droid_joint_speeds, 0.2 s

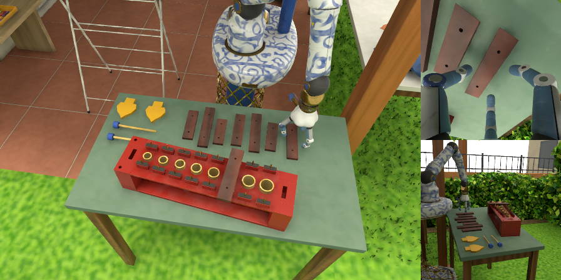R joints -41 43 -4 120 9 18 -61, 370 232 43, 0 0 -100, 0 100 0, 75, tips 0 -46 146, 39 23 146, -39 23 146. Torso joints 588. Base. Camera 1091 16 901, -60 -9 -79, -15 99 0

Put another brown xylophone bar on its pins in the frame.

[0.06, 0.13, 0.06, -0.02, 0.01, -0.11, -0.03, 0.54, 0.000, 0.012, 0.000, -0.011, -0.008, 0.000, 0.011, -0.005, 0.000, 0.000, 0.000, 0.000, 0.00]
